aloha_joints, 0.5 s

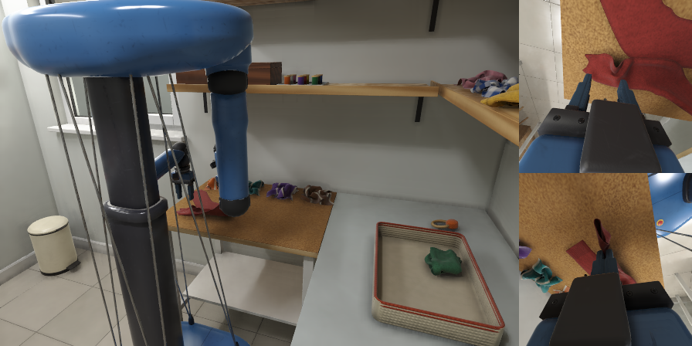R joints -32 -10 122 -6 -106 135, 351 -76 902, 14 -4 -99, -96 26 -14, 4. L joints -9 -8 114 0 -105 12, 377 170 862, 0 0 -100, 6 -100 0, 50. Torso joints 737. Base. Camera -753 -609 1460, 88 32 -35, 34 -94 -2
[-0.155, -0.147, 1.985, -0.004, -1.836, 0.210, 0.53, -0.551, -0.175, 2.131, -0.107, -1.853, 2.348, 0.05, 0.737, 0.000, 0.000, 0.000]

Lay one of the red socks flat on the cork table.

[-0.106, -0.155, 1.907, 0.008, -1.753, 0.163, 0.56, -0.551, -0.175, 2.131, -0.108, -1.854, 2.348, 0.07, 0.737, 0.000, 0.000, 0.000]
